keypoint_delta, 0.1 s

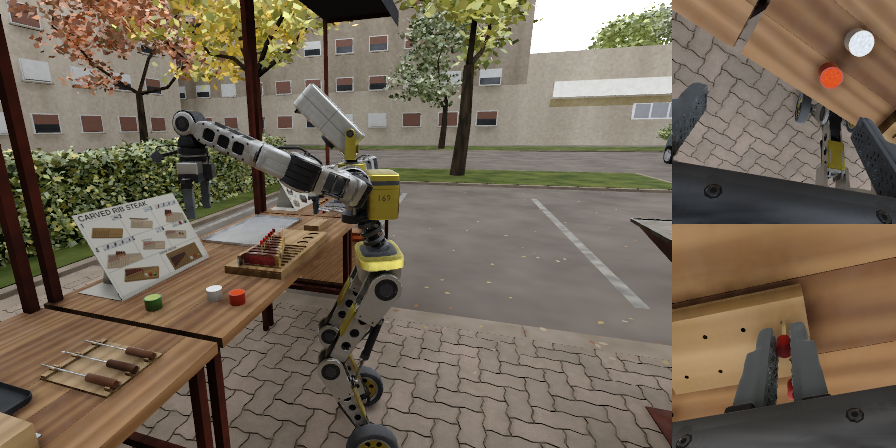R -112 436 1909, 0 100 0, 29 0 96, 11. L -350 195 907, 0 100 0, -4 0 100, 110. Base. Camera 518, 0 26 97, 100 1 0

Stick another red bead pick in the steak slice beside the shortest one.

R500498500501499504499499496 B500500500
